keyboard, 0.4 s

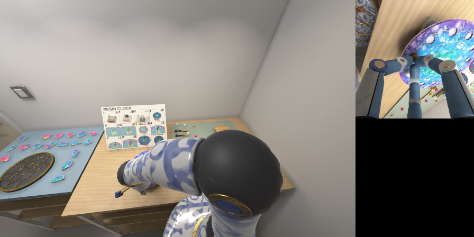R -157 605 250, -4 96 29, -12 -29 95, 4, tips 0 -12 145, 8 4 144, -8 4 144. Base. Camera 705, 0 64 77, 100 0 0

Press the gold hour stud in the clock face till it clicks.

> x4 thumb 0 9 0 index -7 -4 0 middle 7 -4 0
